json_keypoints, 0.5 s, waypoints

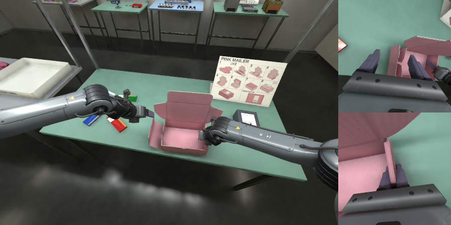R 614 -149 30, 45 -2 -89, 2 -100 3, 15. L 610 189 181, 49 -26 -83, 1 -95 30, 76. Base. Head 8 52. Camera 236 10 712, 61 8 -79, 14 -99 0
{"right": {"points": [560.5, -147.3, 137.0, 614.1, -131.9, 29.4, 614.6, -166.5, 30.3]}, "left": {"points": [551.6, 219.8, 280.9, 610.9, 143.4, 195.3, 609.6, 234.5, 166.5]}, "base": [0.0, 0.0, 0.000], "head": [0.138, 0.909]}

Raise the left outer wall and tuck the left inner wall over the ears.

{"right": {"points": [553.6, -147.4, 125.1, 611.4, -132.8, 19.5, 612.0, -166.6, 20.6]}, "left": {"points": [548.4, 298.4, 231.3, 607.7, 205.5, 164.0, 606.6, 288.4, 116.5]}, "base": [0.0, 0.1, 0.000]}
